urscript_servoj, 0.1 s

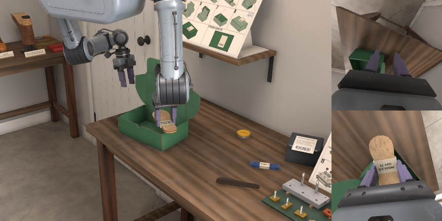R joints -17 12 -29 104 -23 -83 5, 254 -101 110, -1 0 -100, -75 67 0, 53. L joints 7 -12 25 86 -69 -96 -54, 423 206 158, -2 -17 -99, 99 -16 1, 40. Torso joints 697. Base. Camera -1021 -898 850, 77 48 -42, 53 -85 0
servoj([-0.2886, 0.2160, -0.5032, 1.8117, -0.3985, -1.4553, 0.0950]) # right
rq_move(110) # right
servoj([0.1249, -0.2050, 0.4336, 1.4937, -1.1965, -1.6673, -0.9443]) # left
rq_move(146) # left
set_torso([0.697])
set_base([0.000, 0.000, 0.0000])

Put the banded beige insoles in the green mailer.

servoj([-0.1650, 0.1601, -0.5673, 1.7085, -0.5113, -1.4811, -0.0451]) # right
rq_move(133) # right
servoj([0.1253, -0.2056, 0.4348, 1.4928, -1.1966, -1.6676, -0.9451]) # left
